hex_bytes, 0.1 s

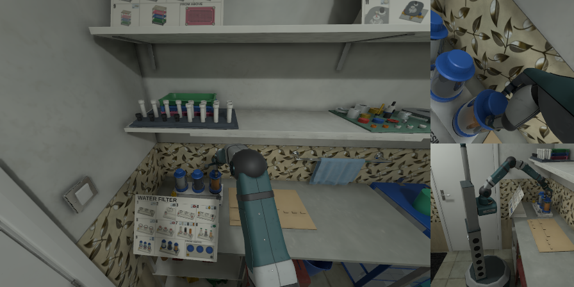R 2 641 727, 0 100 0, -17 0 98, 33, tips 17 14 125, 13 79 126, 6 45 69. Base. Camera 847, 0 50 86, 100 0 0

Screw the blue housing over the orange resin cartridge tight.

801800806800800800A8179281B8008687E3802800800800800800800
